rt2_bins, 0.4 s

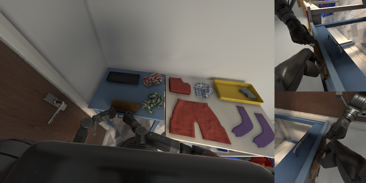R 329 86 790, 85 -7 -53, 9 100 1, 0, tips 12 41 124, 17 52 124, 7 45 63, -10 43 55, -22 42 51. L 350 225 789, 85 0 -53, -1 100 -2, 0, tips 15 -40 124, 17 -53 124, 7 -45 63, -10 -43 55, -22 -42 51. Base. Head 5 55. Camera 61 8 1476, 57 5 -82, 9 -100 0

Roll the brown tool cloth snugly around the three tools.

0 126 124 127 128 128 128 206 127 100 134 125 152 133 128 126 136 128 126 135 128 126 133 128 132 127 128 128 128 206 126 155 133 125 104 133 127 129 135 128 130 134 129 130 134 128 128 128 128 128
